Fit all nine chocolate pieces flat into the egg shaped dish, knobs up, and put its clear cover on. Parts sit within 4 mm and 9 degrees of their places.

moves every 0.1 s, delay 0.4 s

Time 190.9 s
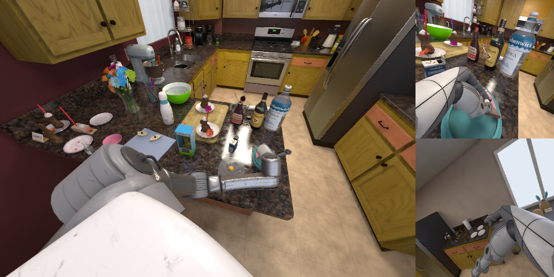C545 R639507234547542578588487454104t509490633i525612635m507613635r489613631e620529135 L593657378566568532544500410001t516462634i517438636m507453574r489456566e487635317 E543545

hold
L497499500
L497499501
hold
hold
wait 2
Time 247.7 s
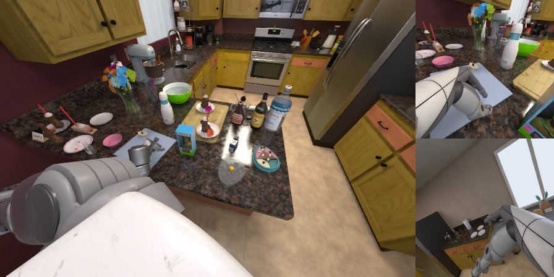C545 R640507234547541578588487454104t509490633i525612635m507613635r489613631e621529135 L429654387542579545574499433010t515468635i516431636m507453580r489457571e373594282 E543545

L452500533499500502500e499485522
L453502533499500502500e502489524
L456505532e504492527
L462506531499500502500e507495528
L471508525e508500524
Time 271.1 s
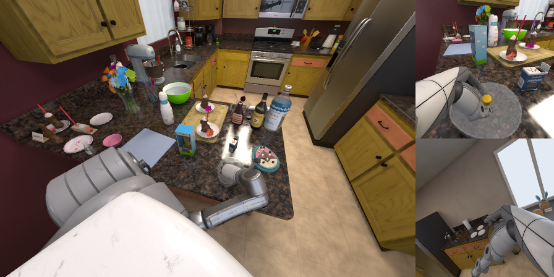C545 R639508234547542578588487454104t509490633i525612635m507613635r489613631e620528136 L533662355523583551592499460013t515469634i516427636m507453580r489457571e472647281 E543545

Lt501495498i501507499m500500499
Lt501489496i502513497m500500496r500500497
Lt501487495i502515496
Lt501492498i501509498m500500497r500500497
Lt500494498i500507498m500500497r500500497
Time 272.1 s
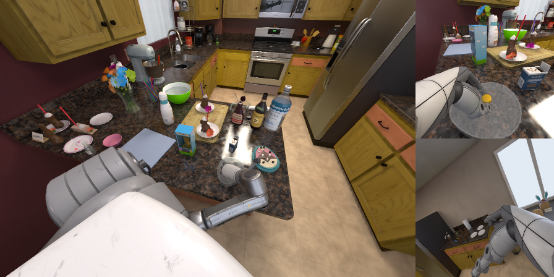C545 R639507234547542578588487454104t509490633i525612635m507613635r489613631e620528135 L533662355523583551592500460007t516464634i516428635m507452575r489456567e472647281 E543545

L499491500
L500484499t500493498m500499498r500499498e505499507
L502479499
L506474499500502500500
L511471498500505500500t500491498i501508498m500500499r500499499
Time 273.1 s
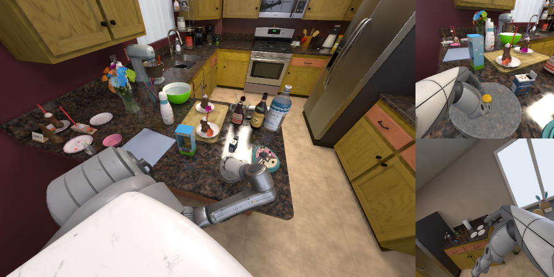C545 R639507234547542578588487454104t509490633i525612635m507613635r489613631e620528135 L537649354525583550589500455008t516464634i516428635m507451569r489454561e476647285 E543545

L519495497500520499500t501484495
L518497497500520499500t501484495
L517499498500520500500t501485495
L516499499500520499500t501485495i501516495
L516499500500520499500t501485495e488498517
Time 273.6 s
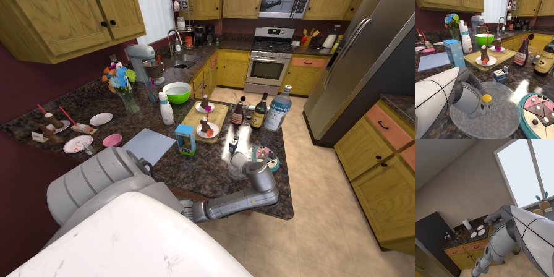C545 R639508234547542578588487454104t509490633i525612635m507613635r489613631e620528135 L548644352540583538570500428007t516463634i517429635m507452568r489454560e475646291 E543545

L516499501500520499500t501485495e486495525
L516499503500520500500t501485495e486493529
L515499504500520499500t501485495e487493527
L515499505500520499500t501485495e489493525
L515499506500520499500t501485495e490492524
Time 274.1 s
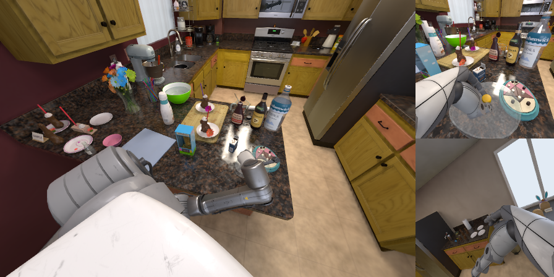C545 R639507234547542578588487454104t509490633i525612635m507613635r489613631e620528136 L558643351551583522540500408007t516463634i516429635m507452568r489454560e469645297 E543545

L515499507500520500500t501485495e490490526
L514499509500520500500t501485495e491488527
L513499511500520499500t501485495e491487528
L512499513500519499500t501485495e491485530
L511499514499519499500t501485495
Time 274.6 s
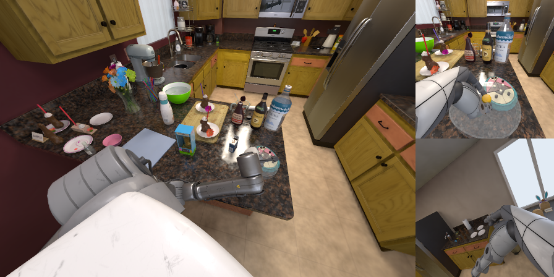C545 R639507234547542578588487454104t509490633i525612635m507613635r489613631e620529135 L568643352555583503505500400007t516463634i516429635m507452568r489454560e463642311 E543545

L511498515499520499500t501485495
L510499516500520500500t501485495
L509499517500520500500t501485495
L508499518500519499500t501485495
L508499519500519499500t501485495
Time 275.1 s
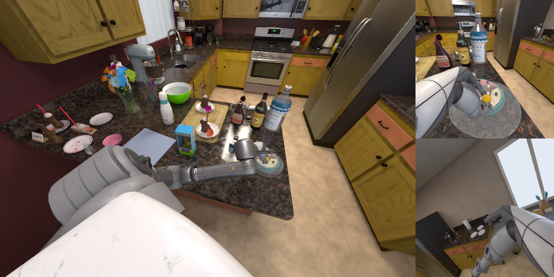C545 R639507234547542578588487454104t509490633i525612635m507613635r489613631e620529135 L575643357553583483470499405007t516463634i516429635m507452568r489454560e459635325 E543545

L508499520500520499500t501485495
L508499520500520500500t500485495
L507500520499519500500t500485495
L507500520499519500500t500485495
L507501520500519499500t500485495
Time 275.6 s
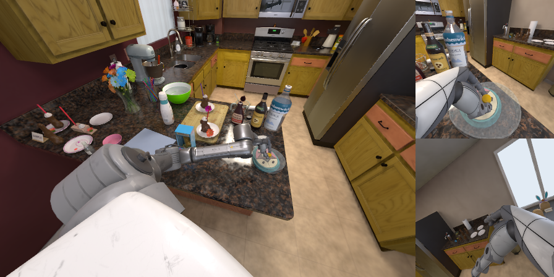C545 R639507234547542578588487454104t509490633i525612635m507613635r489613631e620529135 L581644364543583466438500422007t516463634i516429635m507452568r489454560e457623342 E543545

L507502518500519499500t500485495
L507504515500519500500t500485495
L506504513500520500500t500485495
L505505510501519500500t500485495
L504506508501517500500t500485495
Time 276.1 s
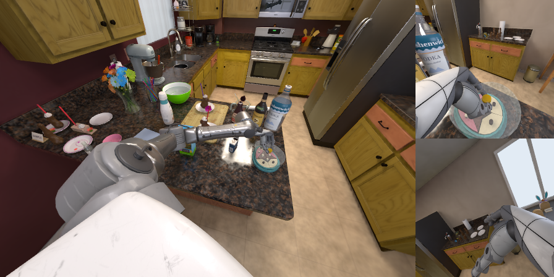C545 R639507234547542578588487454104t509490633i525612635m507613635r489613631e620529135 L585645373529583452415500448007t516463634i516429635m507452568r489454560e462606356 E543545

L503507506500513500500t500485495
L501507503500508500500t500485495
L499507501501504500500t500485495
L498504500t499487496i502513497
Lt499492498i502508498m500500499
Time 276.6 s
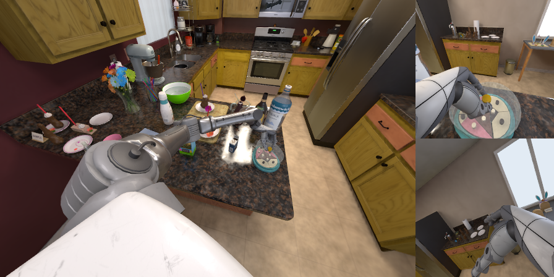C545 R639507234547542578588487454104t509490633i525612635m507613635r489613631e620529135 L587648379512583445402500479007t516463634i516429635m507452568r489454560e478597360 E543545

Lt498494498i501506498
Lt498494498m499500500
Lt499493498m500500501
Lt499493498i501506499
Lt498493498r500500501
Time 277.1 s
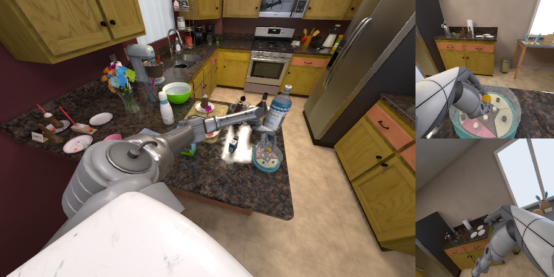C545 R639507234547542578588487454104t509490633i525612635m507613635r489613631e620529135 L588651379509583445401500484008t516464634i517429635m507452568r489454560e484597359 E543545

Lt498493498
Lt499493498
Lt499493498
Lt499493498
Lt499493498
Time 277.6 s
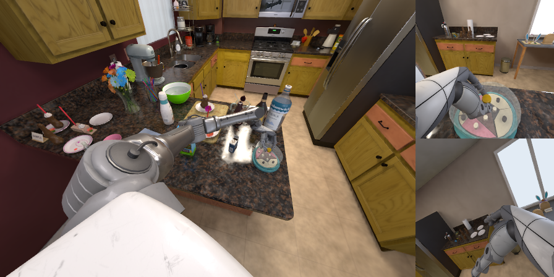C545 R639507234547542578588487454104t509490633i525612635m507613635r489613631e620529135 L588651380509583445401500484008t516464634i516428635m507452568r489454561e484597359 E543545

L499501500499500501500t499493498
L499504499499500502500t498493498
L499505499499500502500t498493498
L498505499t498493498
L499505500t498492498i501508499
L499506500t499491497i502509498r500500499
L499506499t499489496i502511497
L498507499t499487496i501512496
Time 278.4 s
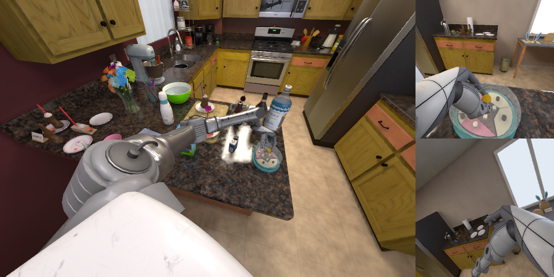C545 R639507234547542578588487454104t509490633i525612635m507613635r489613631e620529135 L588653379507583444401497484008t516464634i516428635m507452568r489453561e486597359 E543545

L498507500t499485495i501514496m500500499
L498507500t500484495i502515496
L499505499t500484495
L498504499t500484495
Lt500484495
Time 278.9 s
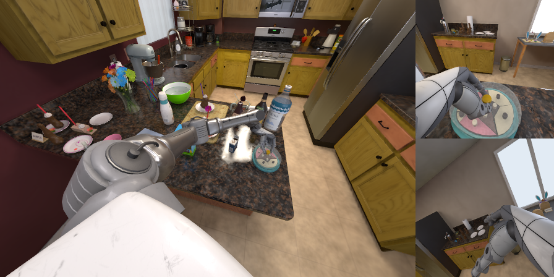C545 R639507234547542578588487454104t509490633i525612635m507613635r489613631e620529135 L588657379507583444401497484007t516464634i517429635m507452568r489454560e487598358 E543545

Lt500484495
Lt500484495
Lt500484495
Lt499488497i501512497
L499499499t500496499i501504499
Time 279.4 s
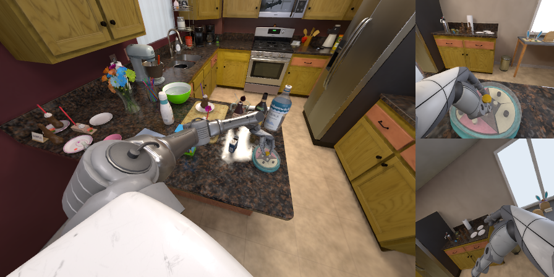C545 R639507234547542578588487454104t509490633i525612635m507613635r489613631e620529135 L588659380507583444401497484007t516463634i517429635m507452567r489454560e488599357 E543545

L499498499t500501500i500499500
L499497499
Lt500501500
L498496500i500499500
L498496500t499502500i500497500
L498493500t499508500i500493500m500501504r500501503
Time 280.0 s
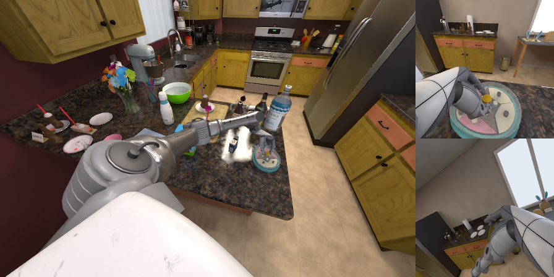C545 R639507234547542578588487454104t509490633i525612635m507613635r489613631e620529135 L588659379507583444401497484009t516465634i517427635m507452567r489454560e488599357 E543545

L498490500t498511500i499493500m500501506r500501506
L498485503i500496500m500500506r500501506
L497481507i499500500m499500507r500501506
L496473513i500502500m499500506r500502505
L495465518m500501505
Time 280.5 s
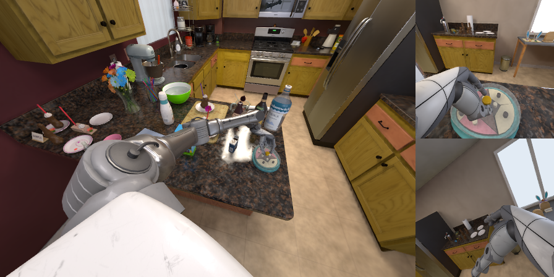C545 R639507234547542578588487454104t509490633i525612635m507613635r489613631e620529135 L588657380507583444401497484017t515470634i517422635m507452570r489454562e488598357 E543545

L495460524i500501500m500500502r500501502
L494460528m500500501e513470510
L494464526m500500501
L494469523
L495477518
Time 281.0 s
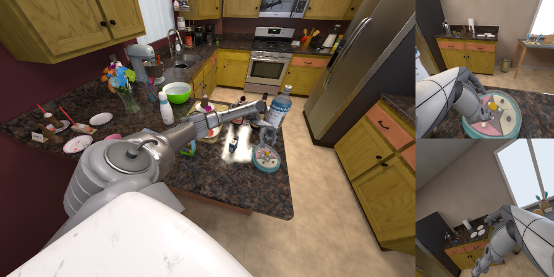C545 R639507234547542578588487454104t509490633i525612635m507613635r489613631e620529135 L586644386507583444401497484023t514477634i516421635m507453579r489457571e487593361 E543545

L497483513
L498490506
hold
hold
hold
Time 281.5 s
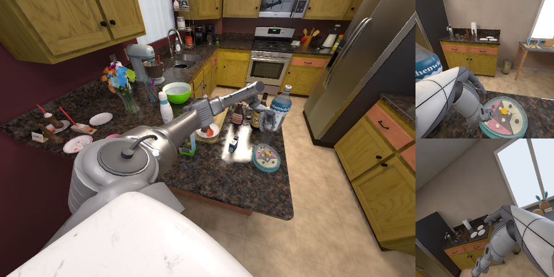C545 R639508234547542578588487454104t509490633i525612635m507613635r489613631e620529135 L584629398507583444401497484023t514477634i516421635m507453580r489457571e491581365 E543545

hold
hold
L497499498
hold
hold
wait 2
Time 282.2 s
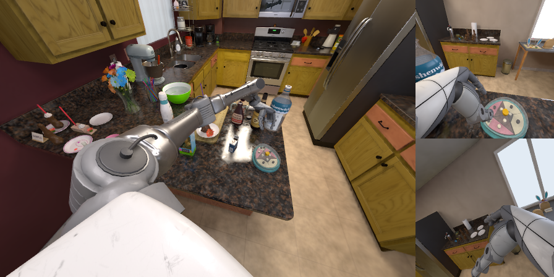C545 R639508234547542578588487454104t509490633i525612635m507613635r489613631e620529135 L584627399507583444401497484023t514477634i516421635m507453580r489457571e493579365 E543545

hold
hold
hold
hold
hold
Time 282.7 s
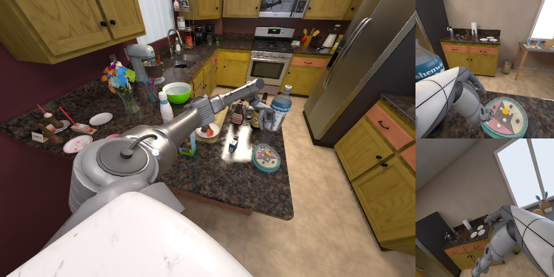C545 R639508234547542578588487454104t509490633i525612635m507613635r489613631e620529135 L584627399507583444401497484023t514477634i516421635m507453580r489457571e492579365 E543545

hold
hold
hold
hold
hold
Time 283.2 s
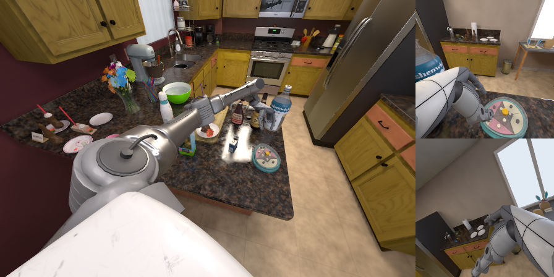C545 R639508234547542578588487454104t509490633i525612635m507613635r489613631e620529135 L584627399507583444401497484023t514477634i516421635m507453580r489457571e492579365 E543545

done
